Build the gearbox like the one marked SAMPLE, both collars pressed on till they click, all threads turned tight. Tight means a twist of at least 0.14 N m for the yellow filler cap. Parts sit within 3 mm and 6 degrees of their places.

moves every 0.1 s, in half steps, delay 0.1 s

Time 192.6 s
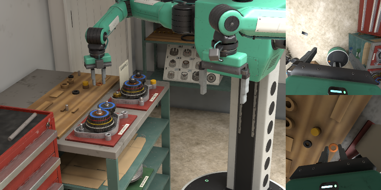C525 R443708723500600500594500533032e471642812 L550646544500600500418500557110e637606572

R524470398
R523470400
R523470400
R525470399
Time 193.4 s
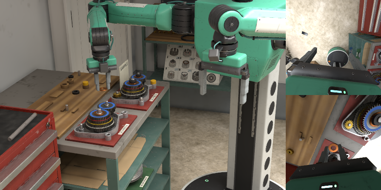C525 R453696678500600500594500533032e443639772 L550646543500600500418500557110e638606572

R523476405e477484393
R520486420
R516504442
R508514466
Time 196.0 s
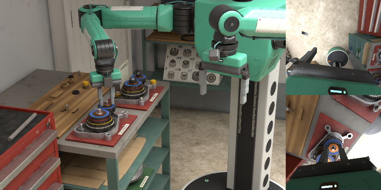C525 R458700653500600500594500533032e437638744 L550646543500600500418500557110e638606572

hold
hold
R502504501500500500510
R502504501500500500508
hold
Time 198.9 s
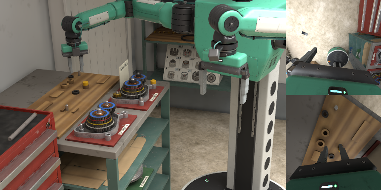C525 R415701746500600500594500533037e477644817 L550646544500600500418500557110e637606571

R461512588
R468516576
R479522554e505502504
R489522532e502506501 Le494498501
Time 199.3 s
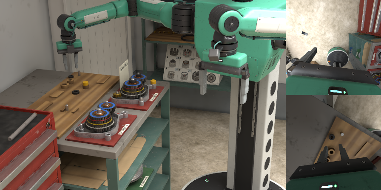C525 R406705765500600500594500533037e482644821 L550646544500600500418500557110e637606571

R496516515
R500508503
hold
hold
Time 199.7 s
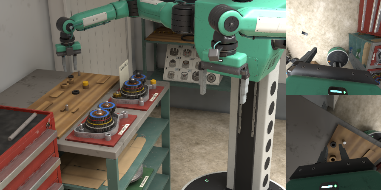C525 R404709770500600500594500533037e482645821 L550646544500600500418500557110e637606572

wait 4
R504496498
hold
hold
hold
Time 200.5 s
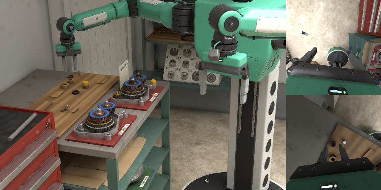C525 R404709769500600500594500533037e482645821 L550646544500600500418500557110e637606572

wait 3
R502510501
R502524501
R503530500
R503532500
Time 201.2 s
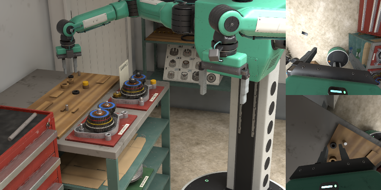C525 R404712769500600500594500533037e482644821 L550646544500600500418500557110e637606572

R502522501
R502510501
hold
R503498500
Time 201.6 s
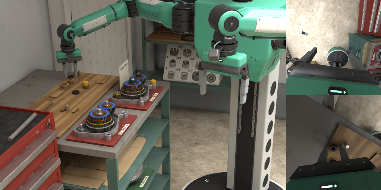C525 R404717769500600500594500533037e481644820 L550646544500600500418500557110e637606572

hold
hold
R502498501500500500463
hold
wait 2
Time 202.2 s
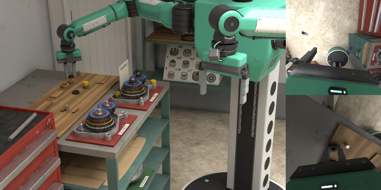C525 R404717769500600500594500533024e481644820 L550646544500600500418500557110e637606572

R503494500
R503480500e498504499
R506466495e500504500
R517456470e498502499
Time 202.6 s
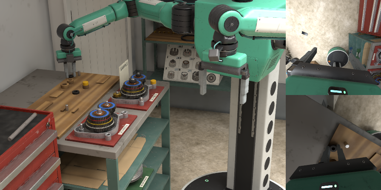C525 R404716769500600500594500533023e481644820 L550646544500600500418500557110e637606572

R530452443e489502492
R538460419e481496488
R544474408e474496481
R546482405e466502475
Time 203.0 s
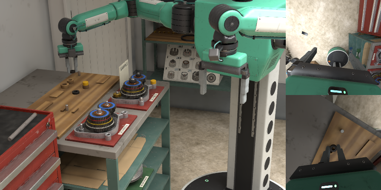C525 R409707758500600500594500533023e480644820 L550646544500600500418500557110e637606572

R545482406e465496474
R547484408
R546480405
R546482405
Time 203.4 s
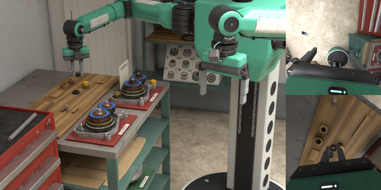C525 R418704740500600500594500533023e473644814 L550647544500600500418500557110e637606572

R546482405
R546480405
R546480405499500502500
R545482406
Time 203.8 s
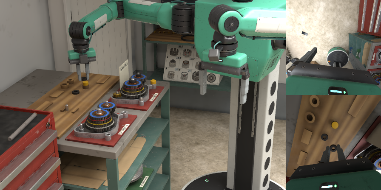C525 R429700716500600501594500533023e462642803 L550646544500600500418500557110e637606572

R548482406
R547482408498500499500
R545482406
R546480405e457484408
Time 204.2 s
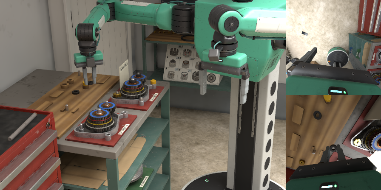C525 R437697698500600501594500533023e451640788 L550646544500600500418500557110e637606572

R548480406e461478406
R548480406
R545482406
R543484410
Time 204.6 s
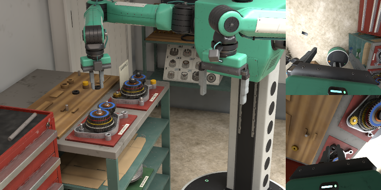C525 R447693677500600501594500533023e441637767 L550647544500600500418500557110e638606572

R542490417
R534500435497500500500
R524510455
R511514478
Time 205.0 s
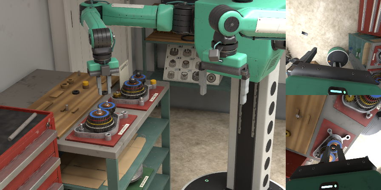C525 R457691656500600501594500533023e437635748 L550647543500600500418500557110e638606572

R504514495
hold
R503500502
hold
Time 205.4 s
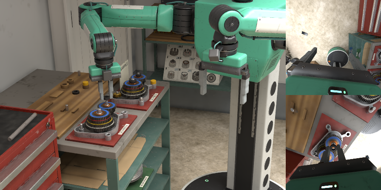C525 R458694653500600500594500533023e437636745 L550646543500600500418500557110e638606572

hold
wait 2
R500498503
hold
hold
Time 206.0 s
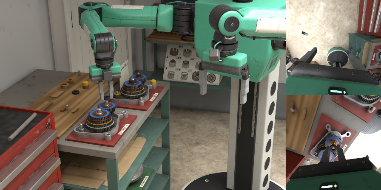C525 R458694653500600500594500533023e437636745 L550646543500600500418500557110e638606572

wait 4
R503502502
R503504502
R502506501
R502506501
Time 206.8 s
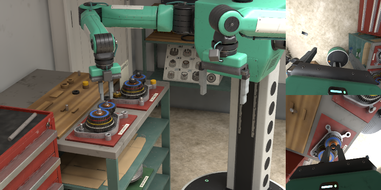C525 R458694653500600500594500533023e437636745 L550646543500600500418500557110e638606572

R502508501
R502508501
R502512501
R502516501
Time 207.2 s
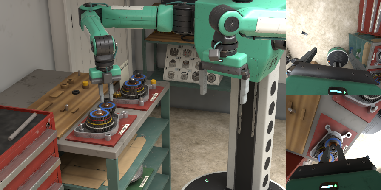C525 R458697653500600500594500533023e437637745 L550646543500600500418500557110e638606572

R502512501
R503508502
R503504502
hold
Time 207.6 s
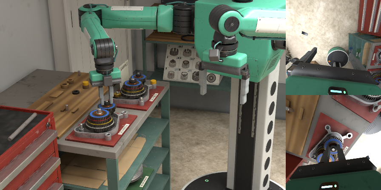C525 R458699653500600500594500533023e437638745 L550646543500600500418500557110e638606572

hold
R502506501
R502510501
R503512502
R503514502
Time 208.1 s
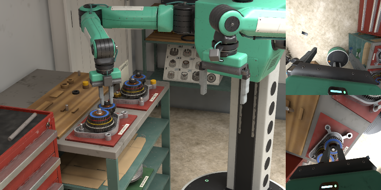C525 R458700653500600500594500533023e437638745 L550646544500600500418500557110e638606572

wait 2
R502508504
R502502504
R502500501
R502496501
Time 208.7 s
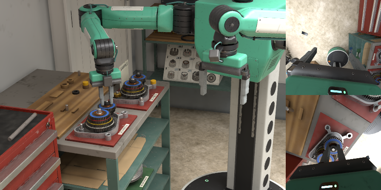C525 R458700653500600500594500533023e437638745 L550647543500600500418500557110e638606572

R503494502
R503492502e500492497
hold
hold
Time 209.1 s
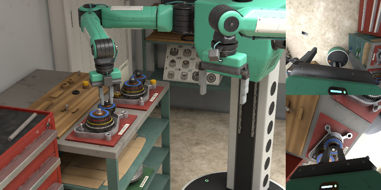C525 R458699653500600500594500533023e437637745 L550646543500600500418500557110e638605572

hold
R502492501
hold
R502496501
R502498501500500500510
R503498502502500501508
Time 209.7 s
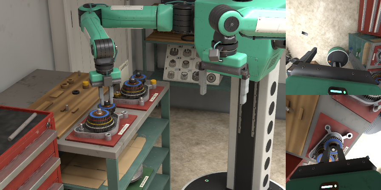C525 R458700653500600500594500533023e437637745 L550646543500600500418500557110e638605572

hold
R502500501500500500500
R502496501
R502480501
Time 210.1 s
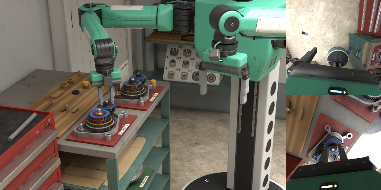C525 R458699653500600500594500533031e437637745 L550646543500600500418500557110e638605572

R500464507
R483462532
R466468559
R456488579
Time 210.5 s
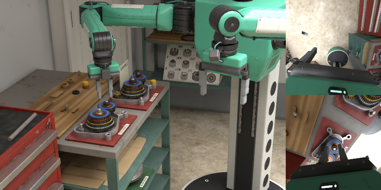C525 R455693658500600500594500533031e437636748 L550647543500600500418500557110e638605572

R451506588500500500513
R449514592
R449516589
R450516587502500501500
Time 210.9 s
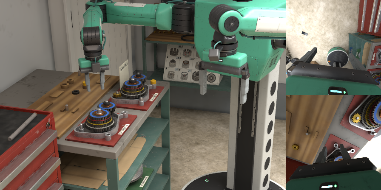C525 R444694677500600499594500533044e442638769 L550646544500600500418500557110e638605572

R450516590
R450516590
R449516589
R450516587e536510559
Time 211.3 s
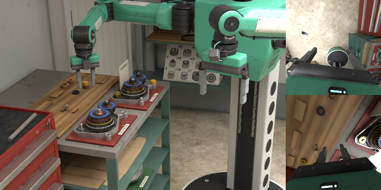C525 R432698696500600500594500533044e450640787 L550646544500600500418500557110e638605572

R451516588e536510555
R454516585e534510545
R457518578e530506537 Le496504499
R468524559e523504522
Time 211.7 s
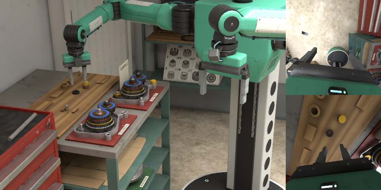C525 R422702713500600500594500533044e459642800 L550646544500600500418500557110e637606572

R480524537
R491522518
R498514506
R503504500
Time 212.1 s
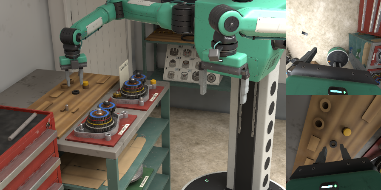C525 R417708722500600500594500533044e462642804 L550646544500600500418500557110e637606572

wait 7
R503498500
hold
hold
R503496500
hold
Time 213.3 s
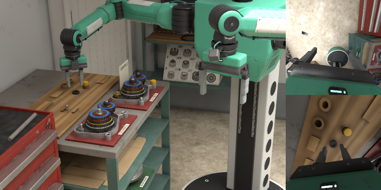C525 R417709722500600500595500533044e462642804 L550646544500600500418500557110e637606572

hold
R503510500
R503524500
R503532500
R503532500
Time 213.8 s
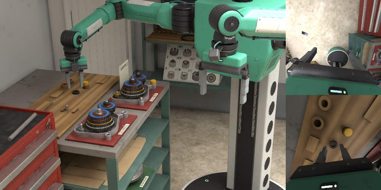C525 R417711722500600500595500533044e462642804 L550646544500600500418500557110e637606572

R502522501
R502510501
hold
hold
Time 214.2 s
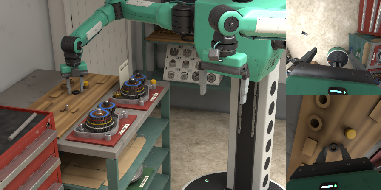C525 R417717721500600500595500533044e461642803 L550646544500600500418500557110e637606572

hold
R502498501500500500460
R503498500500500500460
R504498501500500500460
hold
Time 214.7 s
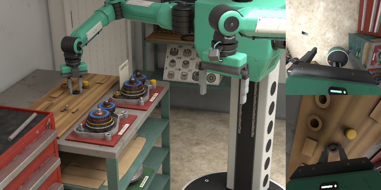C525 R417717721500600500595500533031e461642803 L550646544500600500418500557110e637606572

R503490500
R504476495
R511462476
R525452446
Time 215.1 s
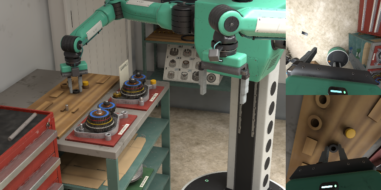C525 R417715721500600500595500533031e461642803 L550646544500600500418500557110e637606572

R536454422
R538464409
R541470406
R541472408
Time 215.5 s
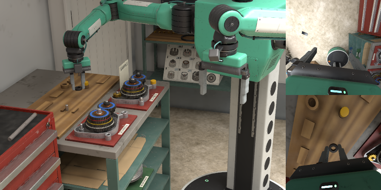C525 R423707708500600500594500533031e454641794 L550646544500600500418500557110e637606572

R542472407
R542472407e459486417 Le496502499
R541470406
R541470406
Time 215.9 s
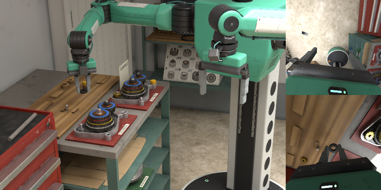C525 R431701688500600500594500533031e445640778 L550646544500600500418500557110e638606572

R542474407
R541472408
R541472408e481480401
R541474408
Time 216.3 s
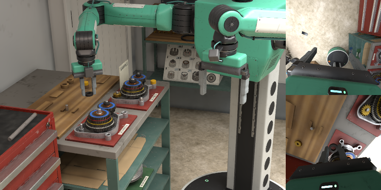C525 R441695664500600501594500533031e439637758 L550646543500600500418500557110e638606571

R541476408
R539482412
R533494425
R525508446
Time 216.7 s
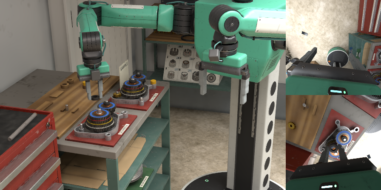C525 R449690644500600501594500533031e437633737 L550646543500600500418500557110e638606572

R516516469
R506516489
R503508500
R500502503
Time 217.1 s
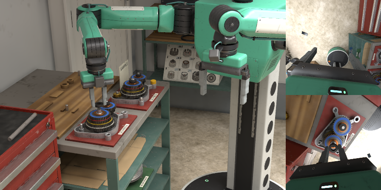C525 R453693636500600501594500533031e437634729 L550647543500600500418500557110e638606572

hold
R502498501
hold
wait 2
R502498504
